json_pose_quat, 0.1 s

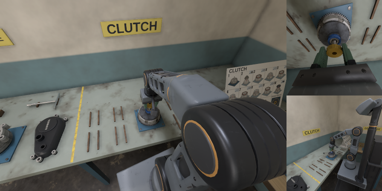R 370 -56 139, 16 -3 -99, 16 99 -1, 43. Base. Head -23 46. Camera 14 135 611, 64 -28 -72, -39 -92 0
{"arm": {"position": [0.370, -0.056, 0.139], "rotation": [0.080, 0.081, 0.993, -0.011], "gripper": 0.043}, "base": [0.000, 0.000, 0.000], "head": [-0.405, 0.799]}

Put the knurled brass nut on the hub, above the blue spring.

{"arm": {"position": [0.370, -0.055, 0.138], "rotation": [0.082, 0.081, 0.993, -0.011], "gripper": 0.033}}
